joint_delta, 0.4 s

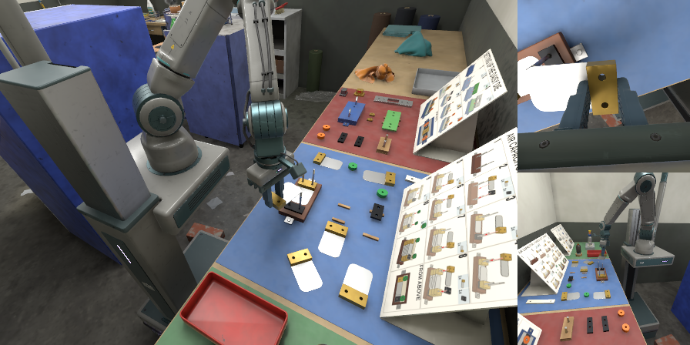R joints 38 37 -68 138 61 42 -41, 32 -339 116, 1 -5 -100, -93 38 -3, 28. Torso joints 563. Base. Camera -372 -514 588, 67 35 -66, 42 -90 -5

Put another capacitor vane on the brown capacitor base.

R447487539452465505455487
